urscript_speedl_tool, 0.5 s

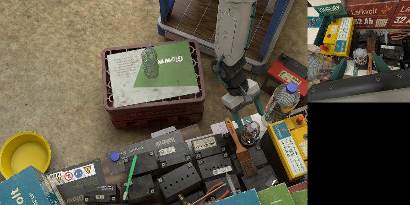R 233 1325 438, 37 76 -53, -82 0 -57, 70. Camera 1577, -6 93 35, 100 6 0

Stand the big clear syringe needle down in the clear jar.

speedl(in_tool([0.018, -0.001, -0.169, -0.01, 0.00, 0.00]), a=5)
rq_move(4)
